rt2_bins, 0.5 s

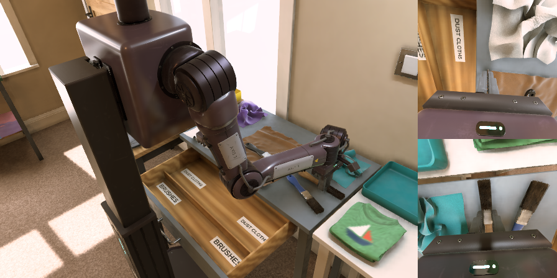R 485 -288 815, -1 0 -100, -100 0 1, 21. L 326 128 821, 10 0 -99, 99 -1 10, 2. Base. Camera -241 -683 1613, 45 67 -59, 78 -61 -10

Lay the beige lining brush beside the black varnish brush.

0 116 167 162 128 113 128 213 128 128 128 128 128 128 249 128 128 128
